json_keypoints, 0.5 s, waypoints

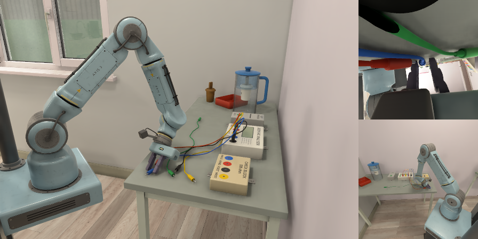R 338 -160 795, -65 -27 -71, 37 -93 1, 21. Base. Camera -16 -880 1268, 51 78 -35, 84 -55 0
{"arm": {"points": [416.1, -127.1, 879.6, 330.3, -140.6, 794.2, 345.5, -178.7, 794.8]}, "base": [0.0, 0.0, 0.000]}

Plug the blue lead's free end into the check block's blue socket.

{"arm": {"points": [416.1, -127.1, 880.8, 334.3, -150.2, 795.5, 341.8, -169.1, 795.8]}, "base": [0.1, 0.0, 0.001]}
